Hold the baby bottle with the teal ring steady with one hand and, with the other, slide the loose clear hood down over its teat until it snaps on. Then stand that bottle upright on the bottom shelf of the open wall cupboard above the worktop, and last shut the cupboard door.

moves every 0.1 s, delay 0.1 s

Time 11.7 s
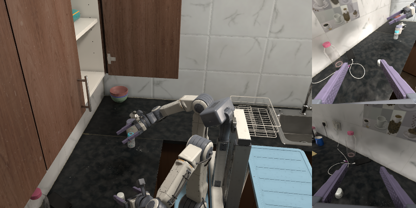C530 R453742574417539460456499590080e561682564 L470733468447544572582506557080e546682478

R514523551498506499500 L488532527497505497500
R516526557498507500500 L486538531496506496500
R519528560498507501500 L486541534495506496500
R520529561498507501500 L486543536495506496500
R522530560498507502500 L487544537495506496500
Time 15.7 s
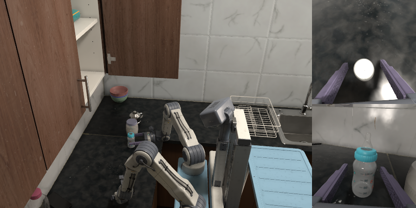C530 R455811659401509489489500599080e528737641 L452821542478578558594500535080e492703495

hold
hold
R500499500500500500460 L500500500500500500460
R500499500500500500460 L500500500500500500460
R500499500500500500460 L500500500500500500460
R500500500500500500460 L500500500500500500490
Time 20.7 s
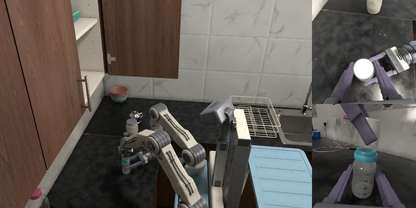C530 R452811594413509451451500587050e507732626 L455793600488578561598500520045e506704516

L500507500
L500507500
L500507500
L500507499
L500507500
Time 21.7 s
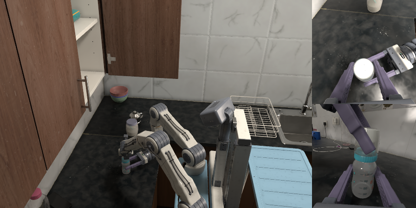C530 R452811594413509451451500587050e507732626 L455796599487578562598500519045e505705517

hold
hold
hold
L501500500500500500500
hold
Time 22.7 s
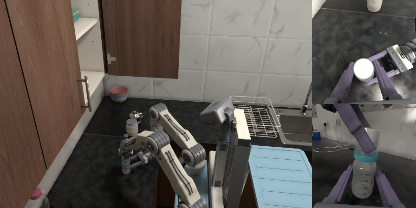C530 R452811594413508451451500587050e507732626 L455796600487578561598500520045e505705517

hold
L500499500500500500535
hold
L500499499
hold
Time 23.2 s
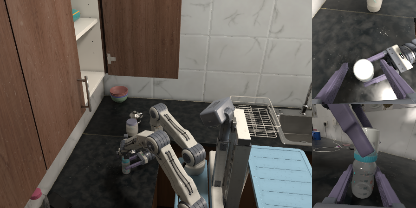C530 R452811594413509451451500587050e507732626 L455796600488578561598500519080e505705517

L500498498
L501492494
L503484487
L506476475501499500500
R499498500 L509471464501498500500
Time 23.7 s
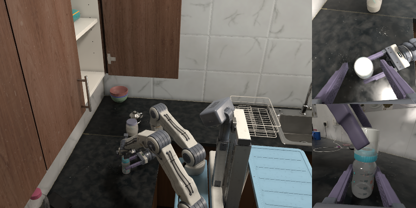C530 R452811594413509451451500587050e507732626 L456793597487578561598500520080e506703515

R499490500 L512471452502497500500
R498478499 L515474444502495500500
R497463498 L516480442503495500500
R494450497 L516486445503494500500
R490440497 L514492453502494500500
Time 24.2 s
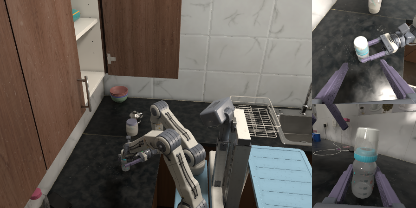C530 R451803593413509451451500587050e508726623 L462782577484576563597500525080e516691500

R487433496500499500500 L512494462501495500500
R485431494 L509496472500496500500
R483430493 L506497480
R482431492
R481430492
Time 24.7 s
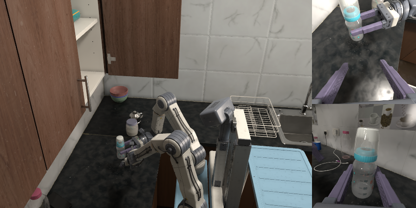C530 R446776591414509451450500587050e517703607 L466780563480575563595500531080e525686490

R481430491
R481431491500501501500
R481431490500502501500
R482431490500503501500 L500500500
R483430489500504500500
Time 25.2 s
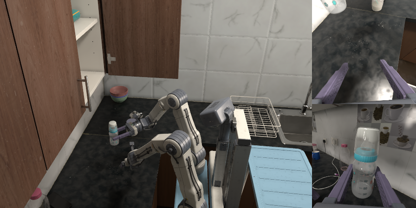C530 R438747587413509451451500587050e530688588 L466780563480575563595500531080e525685490

R485430489500504500500
R486429489500505500500
R488429490500506501500
R491428491500507501500
R494428493500508501500
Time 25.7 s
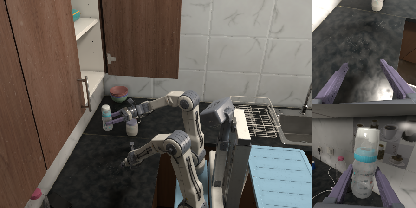C530 R432721583410509456456500590050e544683575 L466780563480575563595500531080e525685490

R496428495500508500500
R499428498500509500500
R503428502500510500500
R507428506500512501500
R509429511500513501500
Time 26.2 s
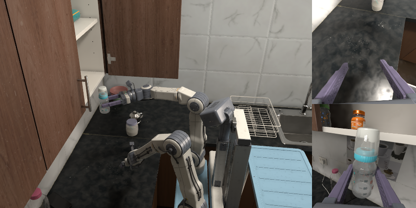C530 R431689581405510469469499595050e555682568 L466780563480575563595500531080e525685490

R509430515499513501500
R508433518499513501500
R502437520499513501500
R488443520500512500500
R472453519500511500500
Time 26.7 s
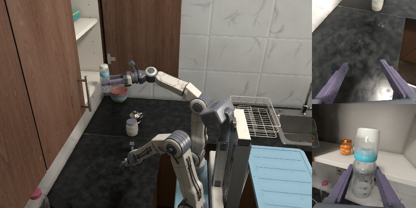C530 R433661588401509487486499599050e558682566 L466780563480575563595500531080e525685490

R456469514500508500500
R449483509500505501500
R448496504
R453503501
R461506500500501501500
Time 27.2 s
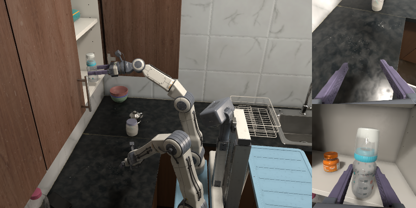C530 R417651592401510495495499600050e539684574 L466780563480575563595500531080e525685490

R469507499
R477506499
R484505499
hold
R496501500
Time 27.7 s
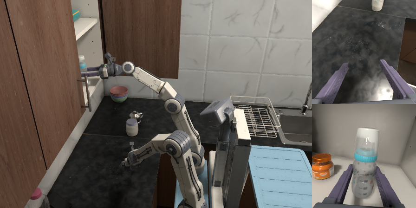C530 R404653592400509496496499600050e526688576 L466780563480575563595500531080e525685490

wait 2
R500500500
hold
R500502500
R500504500
R501505500
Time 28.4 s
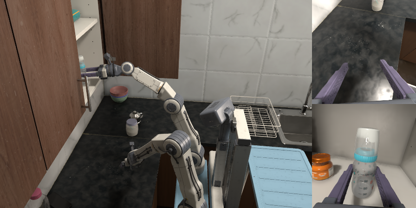C530 R403654592400509496496499600050e525688577 L466780563480575563595500531080e525685490

R500507500
R500507500
R500507501
R500507500
R500500500500500500500
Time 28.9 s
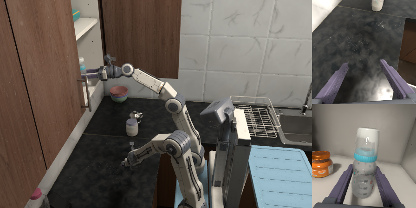C530 R403656592400508496496499600050e528687576 L466780563480575563595500531080e525685490

R500500500500500499500
hold
R500500500
hold
hold
R500500500500500500522
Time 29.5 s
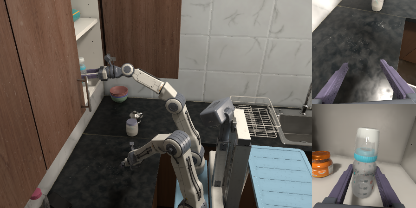C530 R403656592400509496496499600050e528687576 L466780563480575563595500531080e525685490

hold
hold
hold
hold
hold
R509499500
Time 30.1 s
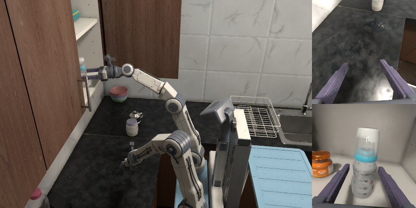C530 R403656592400509496496499600072e528687576 L466780563480575563595500531080e525685490

R519499500
R535499501500500499500
R547502501
R556512502499499497500
R558524502498499496500
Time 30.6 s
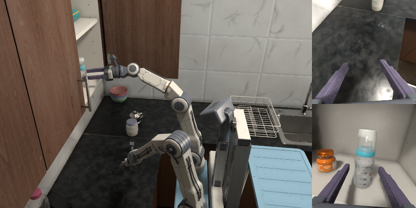C530 R412656592400509496496499600072e537684574 L466780563480575563595500531080e525685490

R549542503497498493500
R537556504496497491500
R524567506496497490500
R516571509495498491500
R512572512494499492500
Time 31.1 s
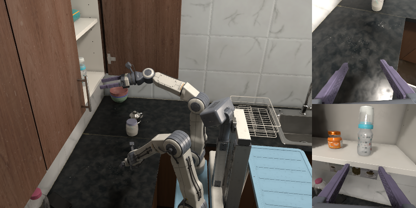C530 R431673594402517493493504600072e557682567 L466780563480575563595500531080e525685490

R511571516494499493500
R513568521493500495500
R518564526493500497500
R525555534493501499500
R532544540493502502500
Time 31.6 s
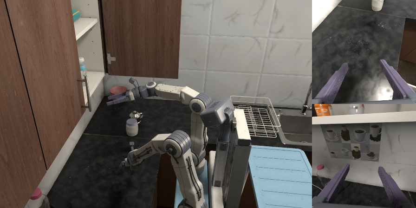C530 R437702601404525490493513599072e558682566 L466780563480575563595500531080e525685490

R539526546494503505500
R545510549495504508500
R548493550497504510500
R549481548498504511500
R548471545500503511500
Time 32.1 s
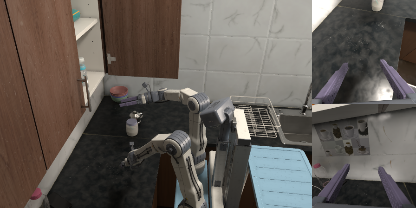C530 R453712620402517492495521598072e556682567 L466780563480575563595500531080e525685490

R547464543501503512500
R545458540502503512500
R544454538503502513500
R542449535504502513500
R540446532504502514500
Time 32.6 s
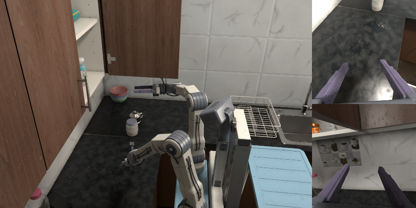C530 R472698638400500496496520598072e554682572 L466780563480575563595500531080e525685490

R538442529505502514500
R537440526506502514500
R535437523506502514500
R534436519506502514500
R532434515506502513500
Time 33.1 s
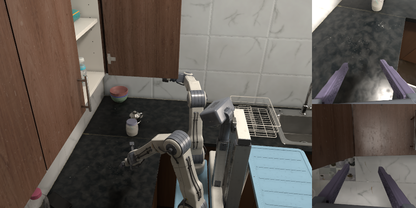C530 R488674651402481498496512599072e555683579 L466780563480575563595500531080e525685490

R532434512506502513500
R532433508506502512500
R531435504505502510500
R528440500503502508500
R525448496502501506500
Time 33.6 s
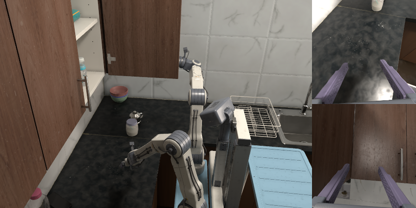C530 R501647656406465498497503600072e556684585 L466780563480575563595500531080e525685490

R520460495
R514472495
R508484497
hold
hold
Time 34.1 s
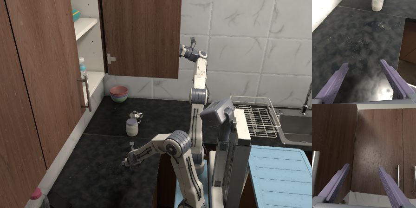C530 R509631654408460498498501600072e558685588 L466780563480575563595500531080e525685490

hold
hold
R502500491501499499460
R504500481501498498460
R505501469502496497460
